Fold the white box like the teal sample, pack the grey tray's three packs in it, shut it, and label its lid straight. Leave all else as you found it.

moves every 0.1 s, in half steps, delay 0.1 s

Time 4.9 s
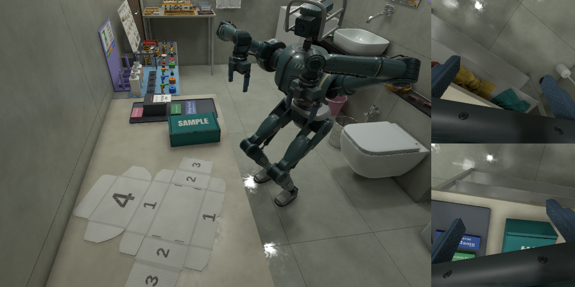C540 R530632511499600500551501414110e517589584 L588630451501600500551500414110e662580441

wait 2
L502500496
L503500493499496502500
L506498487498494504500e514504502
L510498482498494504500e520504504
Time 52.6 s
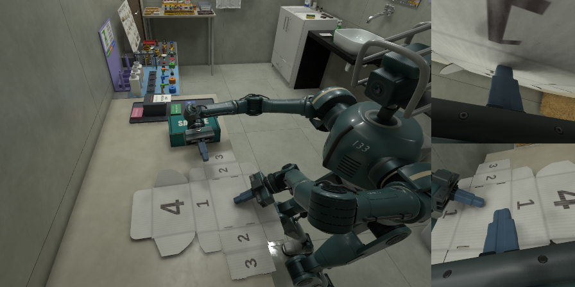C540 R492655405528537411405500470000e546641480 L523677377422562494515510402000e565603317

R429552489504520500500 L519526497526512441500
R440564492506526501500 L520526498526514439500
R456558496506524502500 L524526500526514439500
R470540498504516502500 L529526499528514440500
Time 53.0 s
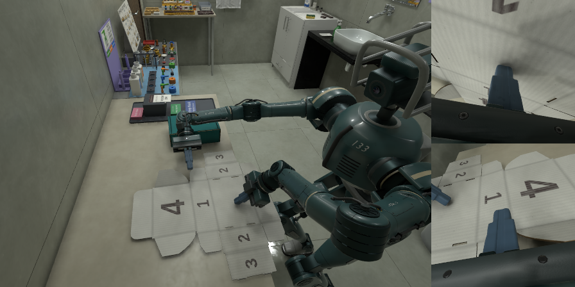C540 R479667403513540409401500486000e544642472 L525678377456588517512524404000e572601304

R486522498502510501500 L530524502527514442500
L527524503526512446500
L524522504518510458500
L521520502512508468500
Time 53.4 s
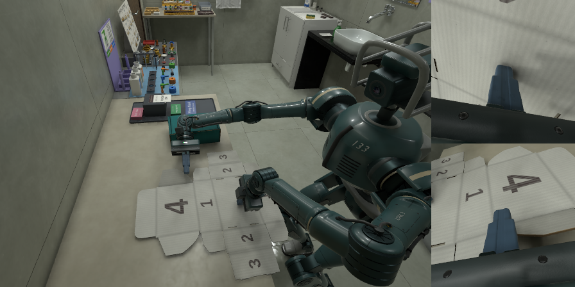C540 R478669403510541409401500489000e545643472 L528678378483593533514536408000e574607297

L516518503506506481500
hold
hold
R503492514504500500500 L512504503498500495500
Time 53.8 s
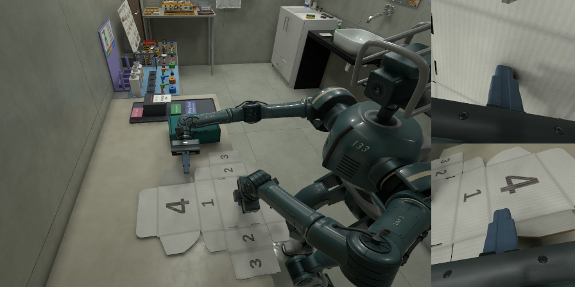C540 R478669403510541409401500489000e545643472 L529678378490593537515538409000e574610297

R504482532509500500500 L514490502496498498500
R500474555514502502500 L526484505489492506500
R496472564519504502500 L541482505482484516500
R490478559517504501500 L560484508474478524500e505422533
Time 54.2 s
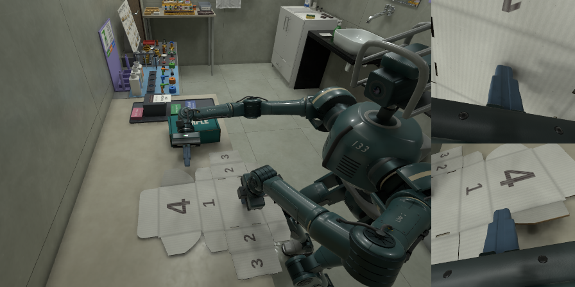C540 R478663415508551414400500491000e546639480 L536675378481595525520529406000e575603298

R486488542513502501500 L573488508470474528500e500414555
R489496521 L574490506468472528500e493420577
L567492505471472527500
L550508504480480520500
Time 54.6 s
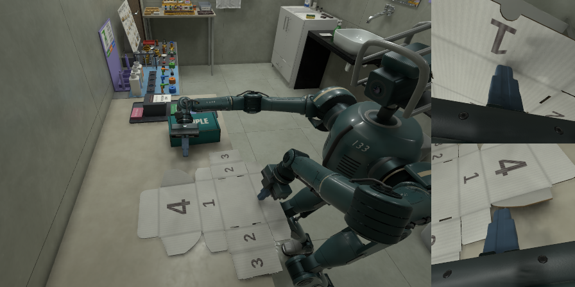C540 R476662419507554416400500492000e545635480 L550673380459591499533514407000e574586313

L535526504491488511500
R500502500 L519540502497494503500
L504542500
L496540498
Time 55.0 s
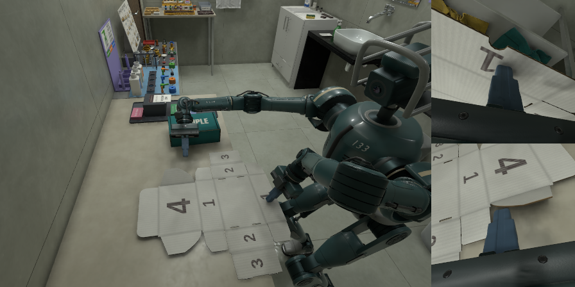C540 R476662419507554416400500492000e545635480 L553681380456590494536512408000e569588322

L492534499
L494520499
hold
hold
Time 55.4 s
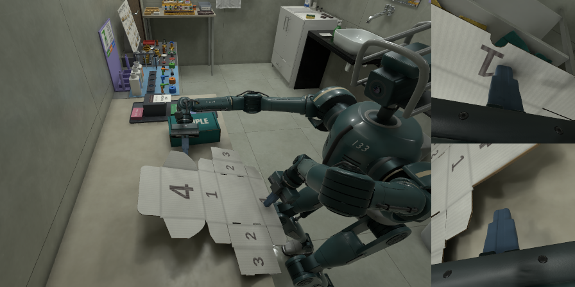C540 R476662419507554416400500492000e545635480 L553685380456590495536512408000e568592322

R504508486498500499500
R506516470496500500500
R508524456494498499500 L500502500
R509528449494498499500
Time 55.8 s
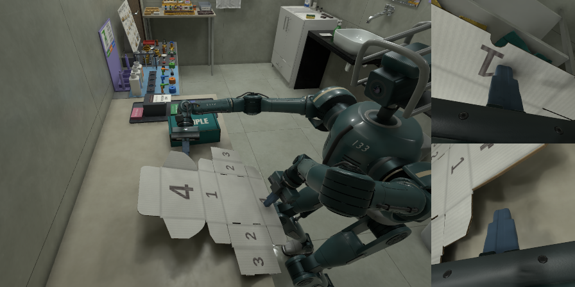C540 R477666412508552415400500491000e546638479 L553685380456590495536512408000e568592322

R508530447494496499500
R506530450494498499500 L500500500
R505524459 L503498499
R504518467498500499500 L505494498
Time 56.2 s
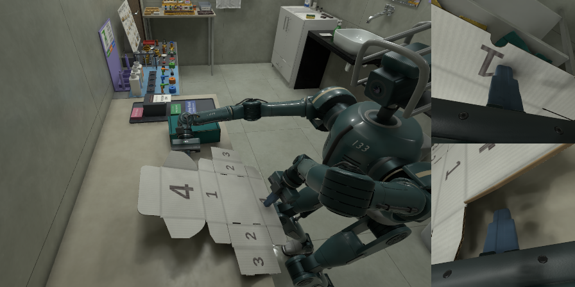C540 R479671402509548413401500490000e545642474 L553684379456590495536512408000e568592322

R504514471 L506494496
R503512477 L506494496500502500500
R503506488 L508486497
R502502496 L504476500497500503500
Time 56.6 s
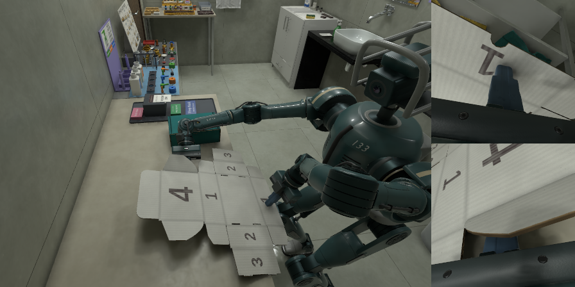C540 R479673398510548413401501489000e545644471 L554682379456590495536512407000e569590321

L491470500493502510500
L474466500489504521500e510468526
L441462496484506532500e508468536
L411462494480508541500e505478539
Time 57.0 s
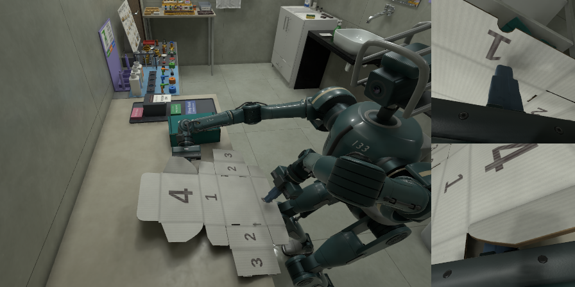C540 R479673398510548413401501489000e545644471 L545674378440579488530509405000e571584326

L400470494480508546500e496492540
L407482492483510545500e490506539
L431502492487508536500
L456520492491506525500
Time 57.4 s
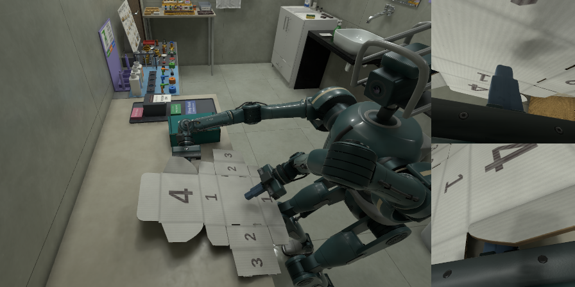C540 R479673398510548413401501489000e545644471 L529671377421559485523506403000e569585334

L476530494496504514500
L491530496
L499530497
L501530498
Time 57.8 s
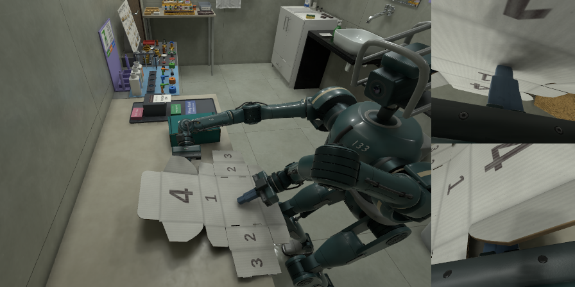C540 R480674398510549413401501489000e545644471 L526676376416553485521506402000e566590336

L501528498
hold
hold
L505524498
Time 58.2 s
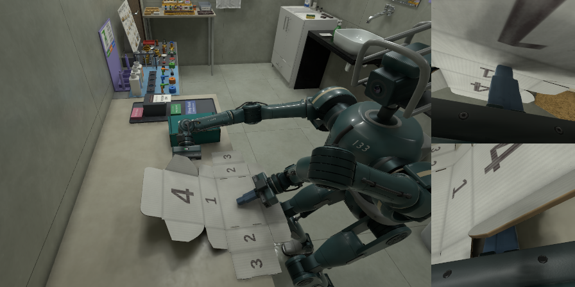C540 R480674398510548413401500489000e545644471 L525677376415551485521506402000e565591337

R499496497 L506526496
R506486501496500498500
R516470503492500499500
R527456507487494499500
R536448511486486498500
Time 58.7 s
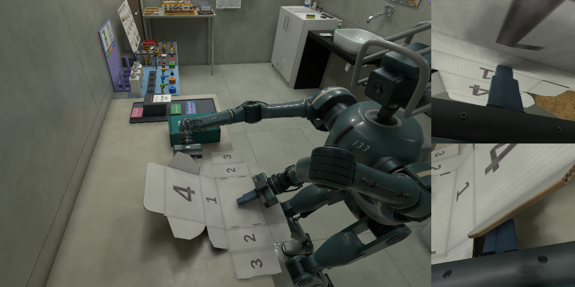C540 R483668399511544411401500488000e546644476 L525677376415551485521506402000e565591337

R543448512488482497500
R550452511491482496500
R555460509494484498500e512492538
R559470510498486499500
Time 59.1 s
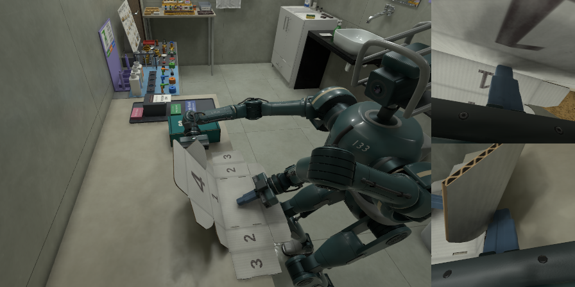C540 R492658401521538410403500477000e548643483 L525677376415551485521506402000e565591337

R561478509500490500500
R563488510500494500500
R566498509503498499500
R564508508504502500500
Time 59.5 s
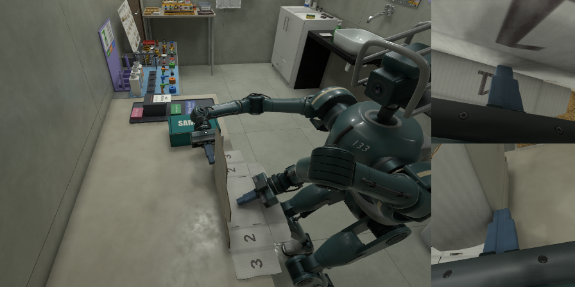C540 R507654403526539411404500472000e554644494 L525677376415551485521506402000e565591337

R561516509506506501500
R560522508509508500500
R550524506509508500500
R535522504506506501500
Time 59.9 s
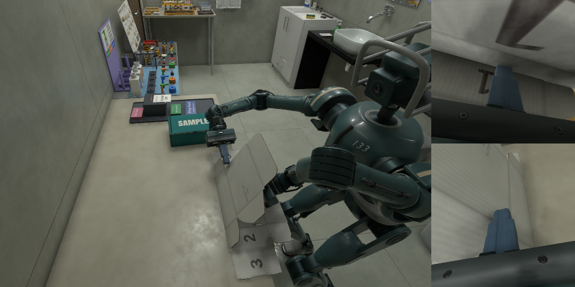C540 R520658405520544412402500478000e562644505 L525677376415551485521506402000e565591337

R516514503504502500500
hold
R502502501
R500500500
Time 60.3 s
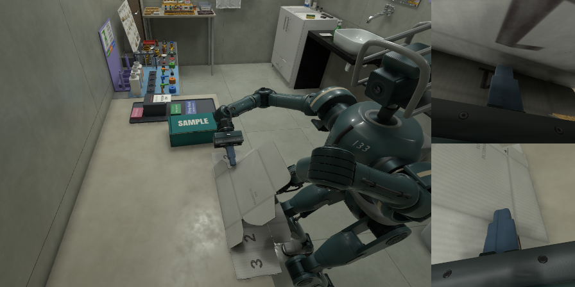C540 R522659405518545413402500480000e563644507 L525677376415551485521506402000e565591337

R487494499498496499500
R471486496494492498500
R449478493490490498500
R430478489490488498500
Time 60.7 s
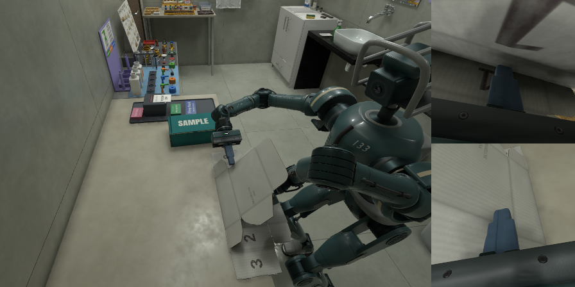C540 R516656404523542412403500475000e559645502 L526677376415551485521506402000e565591337

R419486486493492497500 L505528498503502484500
R414498487494498498500 L503528499508504477500
R413514489498504499500 L503528499513508466500
R417530490500512500500 L503528499517510455500
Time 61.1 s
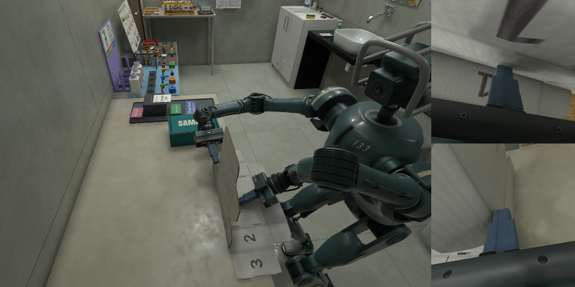C540 R499655402526537411404501472000e550644487 L525677376420559490519508402000e567589332

R426550499502520501500 L503528499522512450500e519504410
R439562510506526502500 L504528502523514447500e518518408
R455556513506524501500 L504526502523516447500e518530414
R469540511504516500500e504506506 L503526503525516448500e512534431
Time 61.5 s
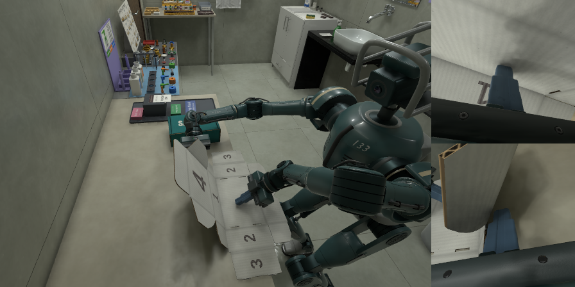C540 R487666403512540409401500487000e549646483 L525678376444582507514518403000e572589314

R482522505502508501500e502500505 L502526505526516450500e506534450
L501524507525514452500e499544462
L501522507522514455500
L500522509522514459500
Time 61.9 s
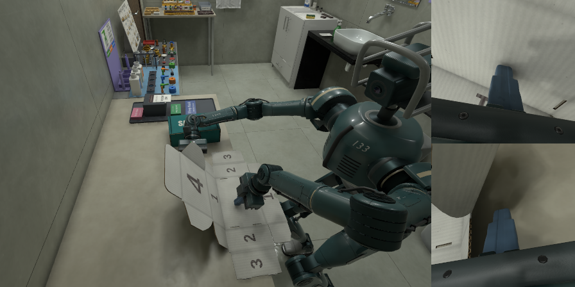C540 R485669404508541409400500491000e549646483 L525678377472593525513529405000e574597304

L500520509517510470500
L500520509511506481500
L500518509507504490500
hold
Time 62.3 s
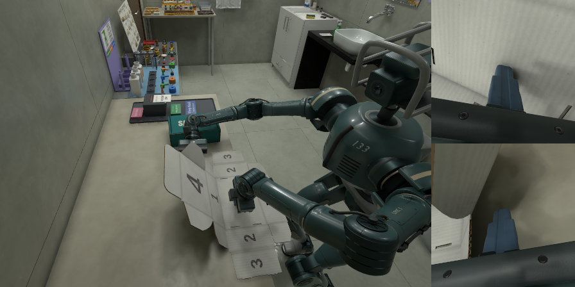C540 R485668404509541409400500491000e549646483 L525678377492593535513536408000e572605302

hold
hold
hold
R497504501
R497506501
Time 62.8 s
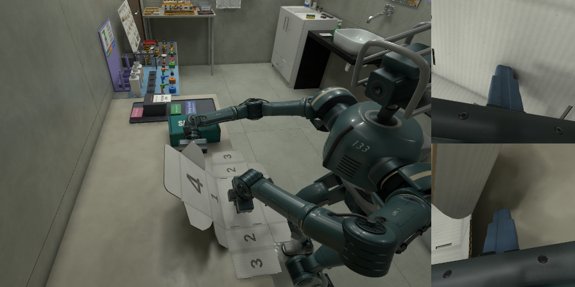C540 R485668404509541409400500491000e549646483 L525678377492593536513536408000e572605301

hold
hold
hold
R500504509506494502500 L503518503
R507504518511488509500 L506520501
